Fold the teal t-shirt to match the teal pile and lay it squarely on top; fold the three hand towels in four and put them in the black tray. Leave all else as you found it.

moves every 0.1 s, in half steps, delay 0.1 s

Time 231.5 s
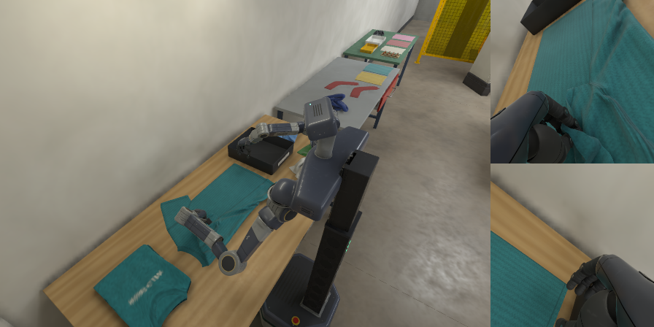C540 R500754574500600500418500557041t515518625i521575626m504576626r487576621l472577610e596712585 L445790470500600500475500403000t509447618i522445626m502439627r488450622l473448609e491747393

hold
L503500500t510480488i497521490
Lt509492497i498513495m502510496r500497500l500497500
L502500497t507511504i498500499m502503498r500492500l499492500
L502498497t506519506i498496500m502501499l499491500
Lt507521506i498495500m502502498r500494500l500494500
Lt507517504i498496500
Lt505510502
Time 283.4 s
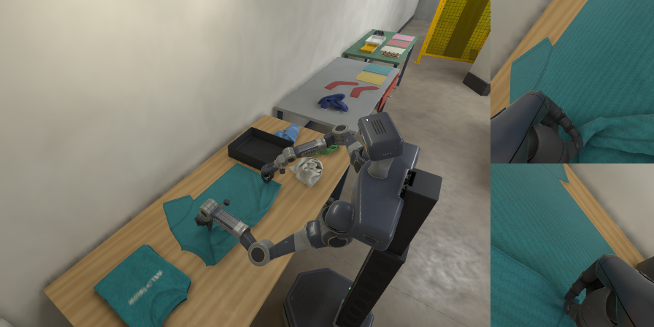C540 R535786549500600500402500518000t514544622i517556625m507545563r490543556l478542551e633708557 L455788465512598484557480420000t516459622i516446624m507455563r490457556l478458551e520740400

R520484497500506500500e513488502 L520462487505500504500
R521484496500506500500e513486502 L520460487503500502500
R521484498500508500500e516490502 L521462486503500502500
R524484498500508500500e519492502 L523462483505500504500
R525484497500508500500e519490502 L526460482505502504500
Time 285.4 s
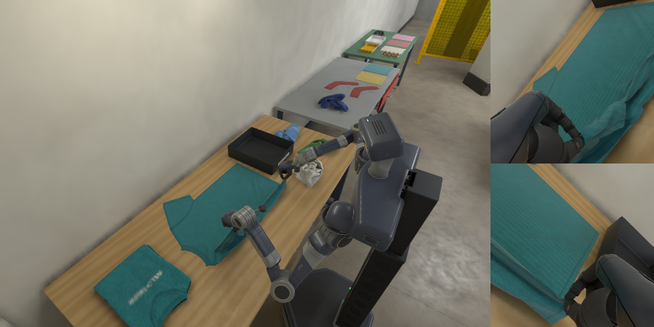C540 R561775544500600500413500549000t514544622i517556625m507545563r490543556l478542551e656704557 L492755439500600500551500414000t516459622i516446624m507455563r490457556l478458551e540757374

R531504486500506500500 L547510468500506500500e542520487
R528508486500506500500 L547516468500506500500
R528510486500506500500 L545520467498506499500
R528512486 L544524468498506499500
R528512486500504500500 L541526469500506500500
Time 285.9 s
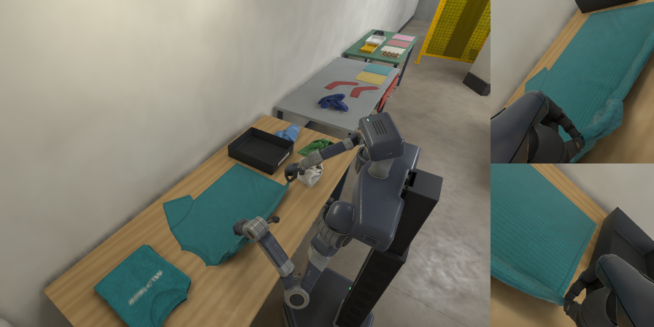C540 R567777541499600500415499553000t514544622i517555625m507545563r490543556l478542551e663707555 L503758430499600501547501412000t516459622i516446624m507455563r490457556l478458551e553764372

R525512487501506498500e511510496 L540526470
R522512487e508508496 L538526473498504499500
R521512488500502500500e512506494 L535526474
R520512490e516510492 L532524474
R517512490e513512492 L530524477
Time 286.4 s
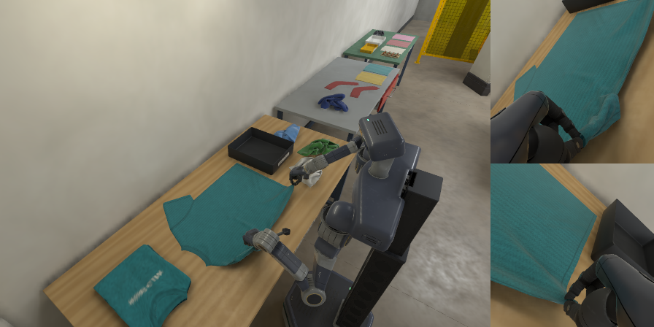C540 R575781537500600500417500556000t514544622i517555625m507545563r490543556l478542551e668710553 L515766422500600500543500410000t516459622i516445624m507455563r490457556l478458551e571771378

R516512489 L528526479
R514512491 L526524482
R513512492 L523524483
R510510493 L519522484
R506506495 L513512490
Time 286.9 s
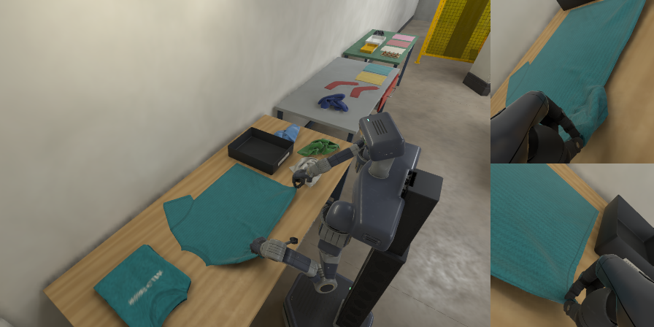C540 R578784535500600500417500556000t514544622i517555625m507545563r490543556l478542551e671714551 L521773417500600500543500410000t516459622i516445624m507455563r490457556l478458551e585774392

hold
hold
R501498498
L501500498
hold
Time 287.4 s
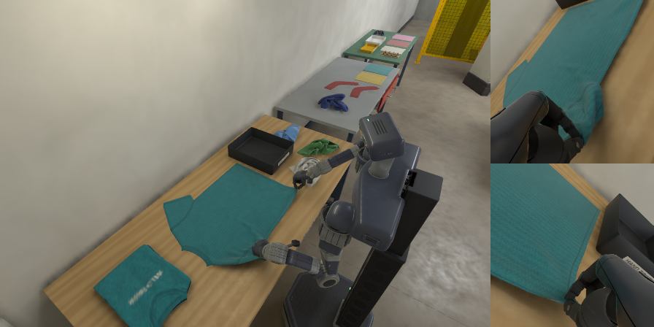C540 R579785534500600500417500556000t514544622i517555625m507545563r490543556l478542551e672714550 L523775415500600500543500410000t516459622i516445624m507455563r490457556l478458551e587774396

hold
hold
hold
hold
hold
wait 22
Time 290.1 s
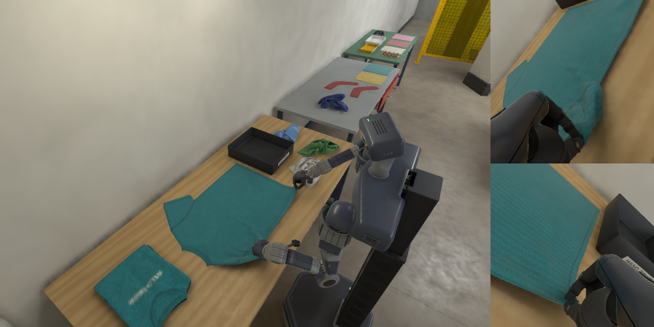C540 R579785534500600500417500556000t513544622i517555625m507545563r490543556l478542551e672714550 L523775415500600500543500410000t516459622i516445624m507455563r490457556l478458551e587774396

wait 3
L501498498
R500494500499500494500 L500484500498498499500
R500488500497500488500 L499468502495494496500
R498486499496500485500 L496462502494492495500
R497484500498500486500 L493462502494490498500
R496484502498500489500 L488464506496492499500
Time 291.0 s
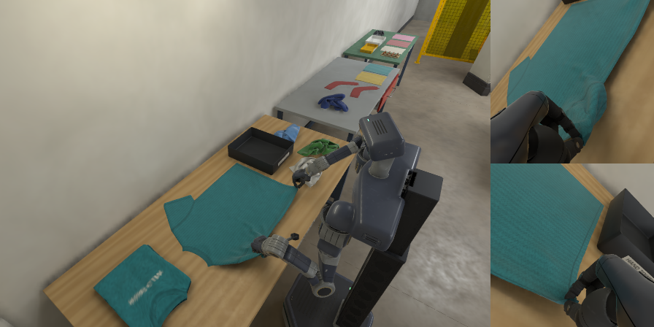C540 R579783535508600498418508556000t513544622i517555625m507545563r490543556l478542551e667710553 L523768416502600495547495412000t516459622i516446624m507455563r490457556l478458551e580774386

R493484502498500493500 L483466512497496498500
R490484507499500494500e476476509 L475466516497496498500
R486486509499500494500 L469468521498496499500e422462451
R483486510499500494500 L463470525498496499500e422456451
R483486510499500494500 L462470527498496499500e423450456
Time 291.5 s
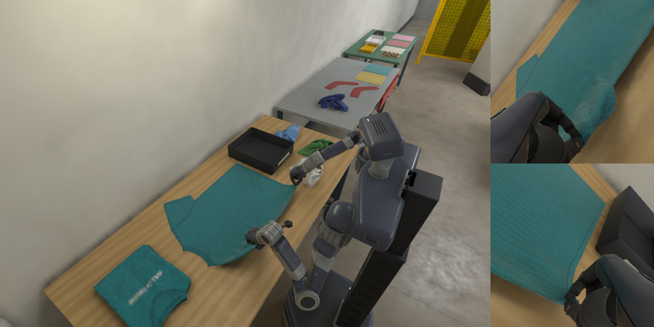C540 R576779537515599496419515556000t513544622i517555625m507545563r490543556l478542551e660704556 L516759421504600492551491415000t516459622i516446624m507455563r490457556l478458551e561767372

R483486512499500494500 L462470527498496499500e426444462
R482488511498500493500 L459474527498496499500e429438464
R479488514498500493500 L457478530498496499500e434440478
R479490514499498494500 L454482531497496498500e441452498
R479492514499498494500 L453484532497496498500
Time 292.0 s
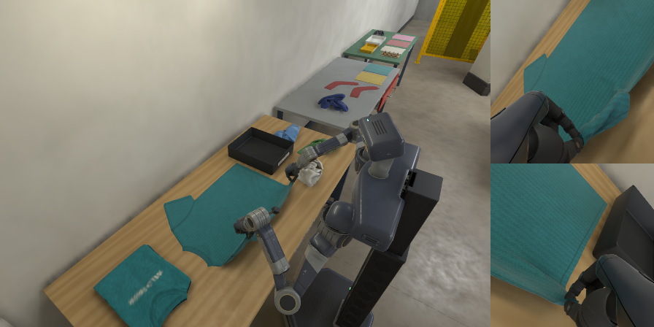C540 R572776540521598495419520556000t513544622i517555625m507545563r490543556l478542551e653700558 L505753428506599490554488417000t516459622i516446624m507455563r490457556l478458551e541751362

R479494514498500493500 L452486534498496499500
R479494514498500493500 L452490534498496499500
R478496513499500494500 L452494534498494499500
R478498513500500493500 L451500535497494500500
R476500515500498493500 L449504534497496500500
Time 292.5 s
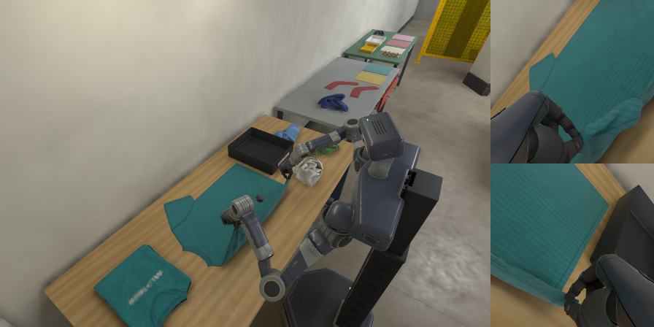C540 R565774545527596494421526555000t513544622i517556625m507545563r490543556l478542551e646699558 L490750439510599487558484420000t516459622i516446624m507455563r490457556l478458551e528742368

R478502516498498493500e467496500 L449506534498496499500e470474530
R478504516498500493500 L452510534498496499500e473474529
R478504516499500494500 L452514534497496500500
R480506513499500494500 L453518532497496500500
R482508511498500493500 L456524532497496498500
